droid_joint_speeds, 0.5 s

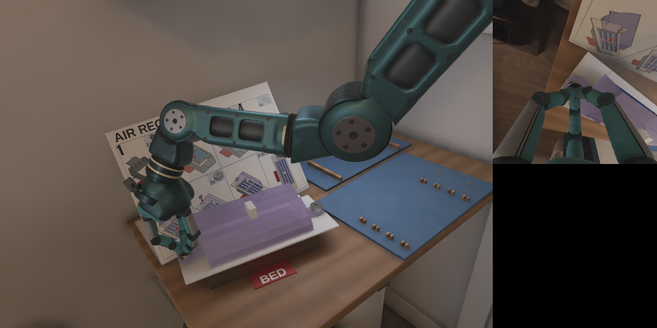R joints -50 27 70 27 -71 132, 364 398 87, 0 -6 -100, 8 -99 6, 0, tips 0 -7 152, 6 3 152, -6 3 152. Torso joints 803. Base. Camera -157 422 525, 83 -27 -49, -37 -92 -12

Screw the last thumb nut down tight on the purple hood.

[0.03, 0.14, -0.40, 0.17, -0.02, -0.50, 0.73, 0.000, 0.022, -0.019, -0.023, -0.015, -0.032, 0.024, -0.015, -0.032, 0.000, 0.000, 0.000, 0.000]
